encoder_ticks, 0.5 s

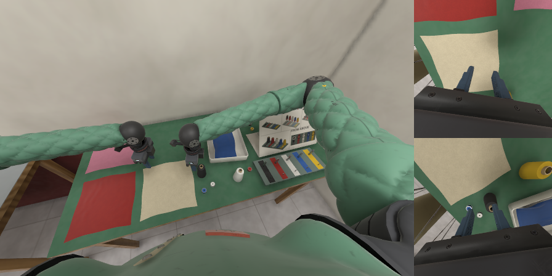R joints 80 31 -104 131 70 -82 25, 474 2 151, 0 0 -100, 98 -20 0, 41. L joints 73 59 -96 134 69 -82 -24, 518 214 151, 1 0 -100, 98 -20 1, 41. Torso joints 791. Base. Head -8 50. Camera 140 -8 745, 63 -9 -77, -14 -99 0
2957,2396,866,3544,2849,1115,2334,41,2883,2717,956,3578,2830,1118,1775,41,791,0,0,2048,1956,2616

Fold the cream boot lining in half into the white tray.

2936,2321,826,3500,2812,1142,2183,41,2802,2818,930,3646,2731,1158,1954,41,790,0,0,2048,1956,2616
